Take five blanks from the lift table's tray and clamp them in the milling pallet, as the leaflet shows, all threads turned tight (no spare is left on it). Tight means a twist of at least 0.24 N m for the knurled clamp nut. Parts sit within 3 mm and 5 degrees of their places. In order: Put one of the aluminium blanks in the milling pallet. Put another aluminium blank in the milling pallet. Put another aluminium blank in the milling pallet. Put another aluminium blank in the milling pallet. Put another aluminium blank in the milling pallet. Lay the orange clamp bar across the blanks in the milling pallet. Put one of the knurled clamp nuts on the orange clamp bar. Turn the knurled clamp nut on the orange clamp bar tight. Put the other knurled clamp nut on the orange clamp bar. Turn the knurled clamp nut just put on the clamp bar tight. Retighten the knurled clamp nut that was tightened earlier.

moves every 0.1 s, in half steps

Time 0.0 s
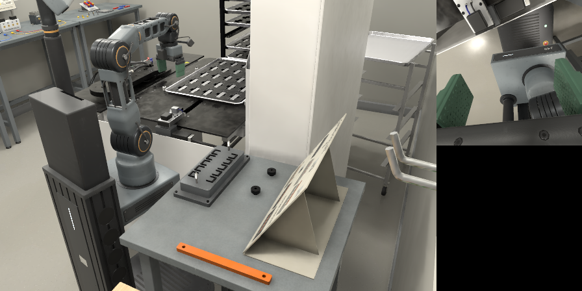C529 R448622622500600501576501435094e413581545

hold
B497500499
B489500497
B477500495
B466500493
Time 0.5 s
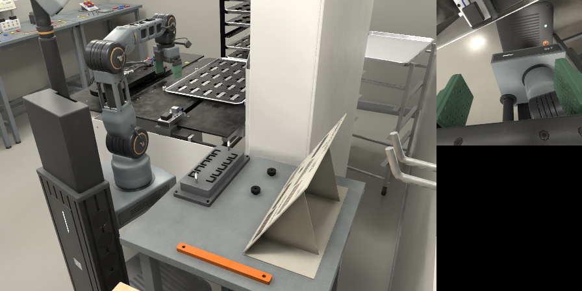C529 R444622617500600501575501434094e410581542

B457500490
B449501488
B443501486
B438501487
B436501487
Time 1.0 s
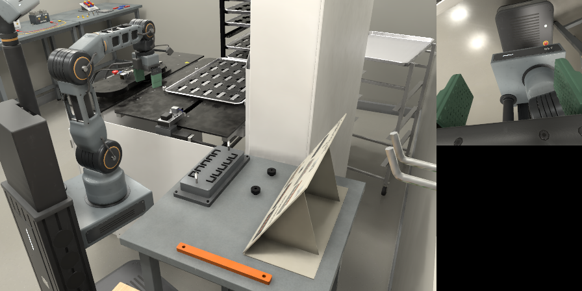C529 R427622592500600501572501430094e390581520

B435501486
B437501486
B441501487
B446501489
B454500490
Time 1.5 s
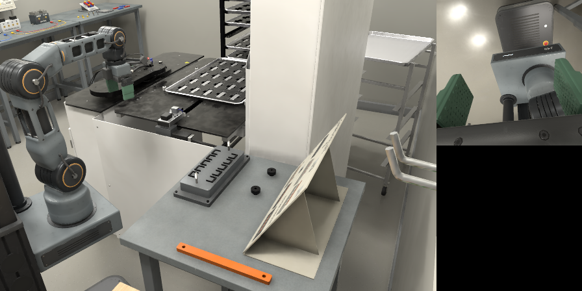C529 R408622566500600501568501427094e366581496

B463500493
B473500494
B484500496
B495500499
B507500505
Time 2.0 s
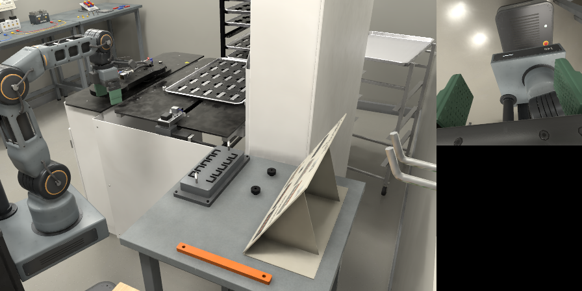C529 R401622559500600501567501426094e357581487

B518500513
B528501522
B538501530
B547502535
B554502540
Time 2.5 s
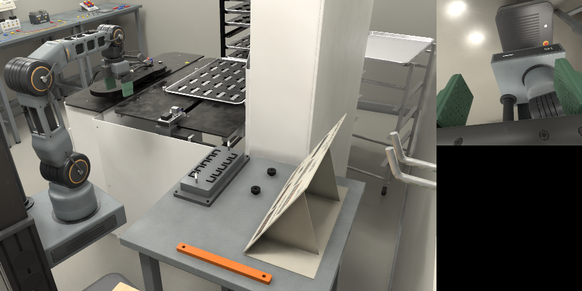C529 R407622578500600501575501434094e369581500

R499500502 B559503545
B563503548
B565503549
B565503548
B563503548
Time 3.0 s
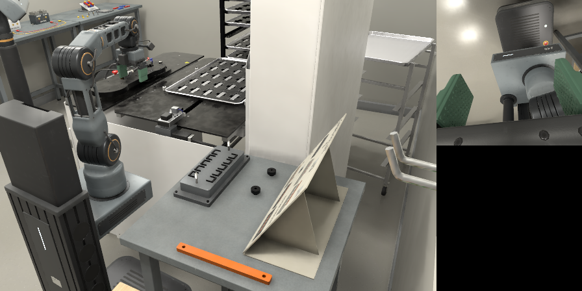C529 R412622614500600501586501449094e389581529

B559503545
B554502541
B548502535
B540501530
B530501522
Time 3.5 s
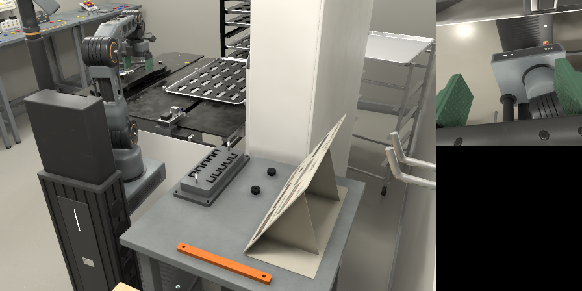C529 R412622641500600500592501462094e402581555

B519501514
R501500498 B508501506
hold
hold
hold
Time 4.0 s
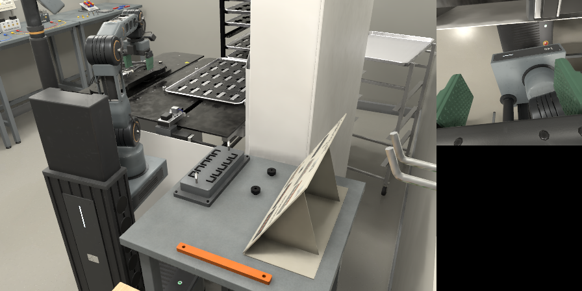C529 R412622644500600501593501463094e404581560

R500500500
hold
hold
hold
R512510512503500499496 B500500500
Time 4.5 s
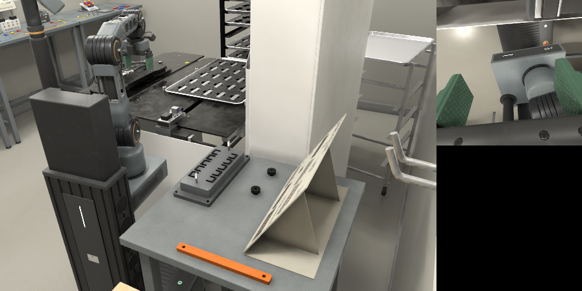C529 R412622644500600501593501463094e404581559

R527520524508502497487
R544534540513504495500
R556544552517504492476
R566552560517504490500
R570554565520504489480
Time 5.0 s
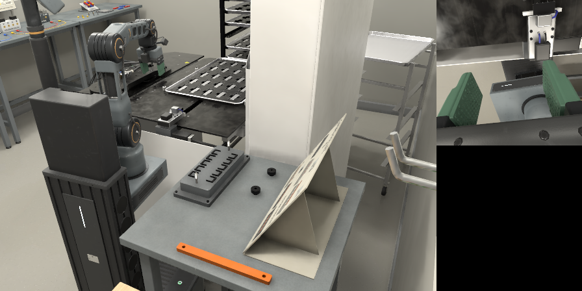C529 R427633657506599514592500460066e404581567

R570554566522504490500
R568554566522504490488
R570554565520504489500
R570554565520504489489
R570554565522504490500
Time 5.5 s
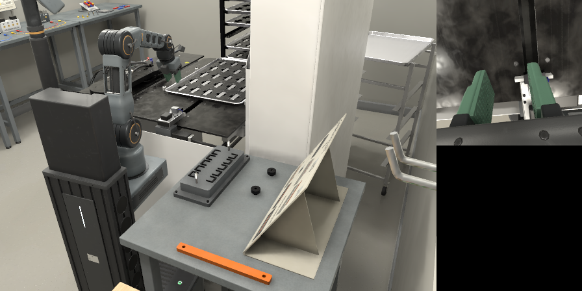C529 R446648676516593532590499456040e409582581

R568554564522504490490
R568552566520504489500
R566550569519504491496
R561548576516502494500
R558544579510502496500
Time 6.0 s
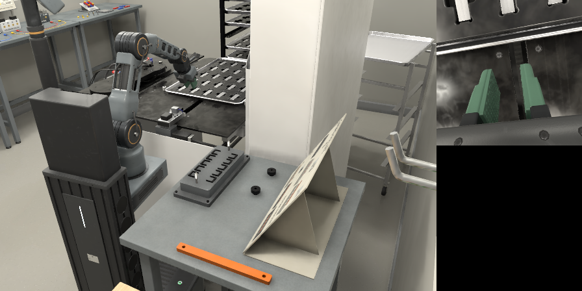C529 R464662695524586546588500453027e418588598

R551540580
R542536574
R531526559
R520516539
R509506519
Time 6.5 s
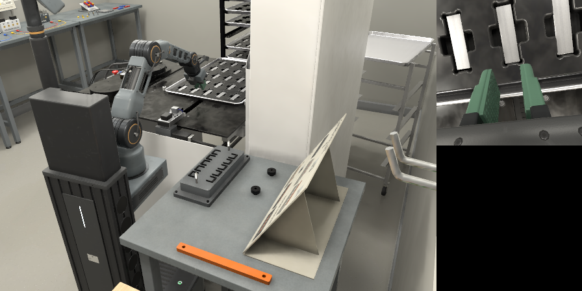C529 R473670711525585546588500453027e426600615

hold
R500500500
hold
R501502503
R509506515501500498500
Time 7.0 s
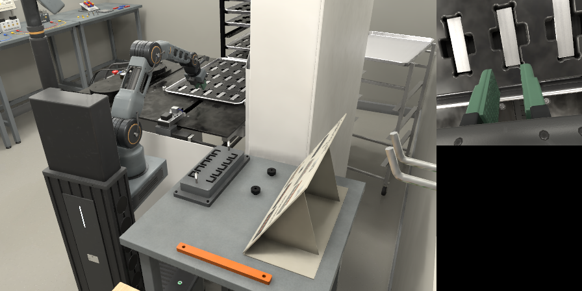C529 R473670712525585547588500453027e427600615

R518514529
R529524549
R537530561503500499500
R530534552
R519534532
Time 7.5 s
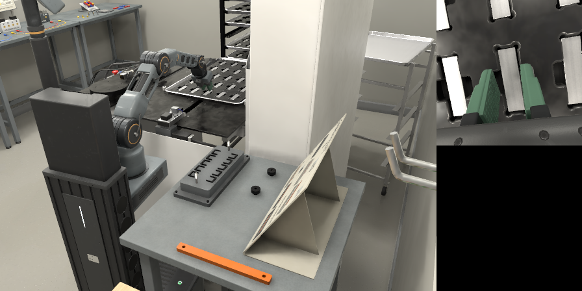C529 R481678724526584547588500453027e432614626

R509528515
R502524505
R499514502
hold
hold
R500502500500500500483
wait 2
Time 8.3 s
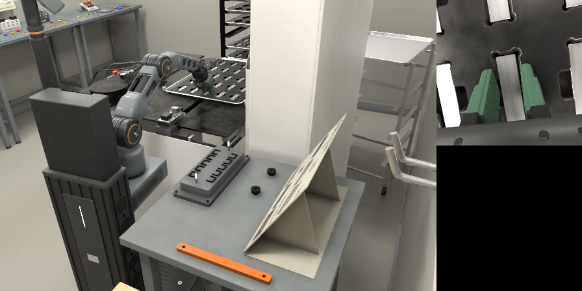C529 R482682726526584548588500453027e434617628

hold
hold
hold
R500500500
R500484500
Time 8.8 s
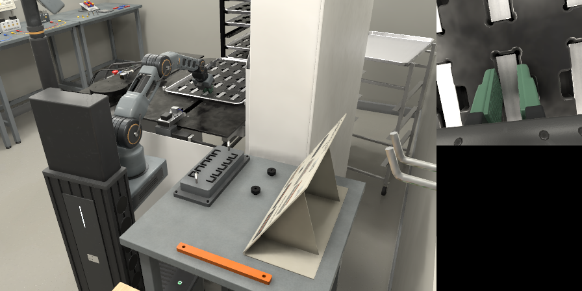C529 R481682726526584548588500453021e433617628

R500462500
R499440497
R496428490
R481430464
R467438434
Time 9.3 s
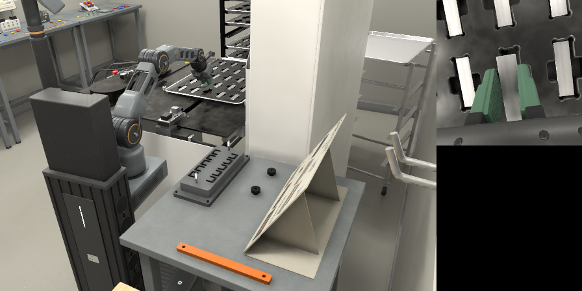C529 R480667722526584548588500453021e431609623

R469452413500504500500
R483466402499510502500
R505482396499516502500
R519492393497522501500
R528498392497524501500
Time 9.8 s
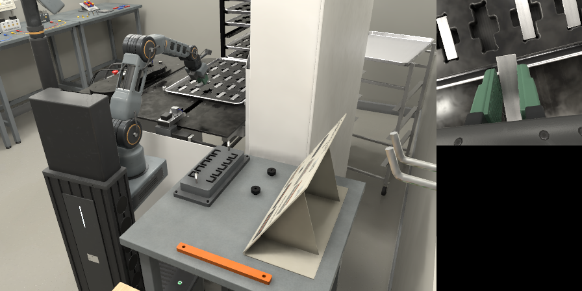C529 R477658695531584545582500443021e423591602

R530498393500524500500
R531498391500524500500
R531498391497524501500
R531498391497524501500
R532498394500526500500
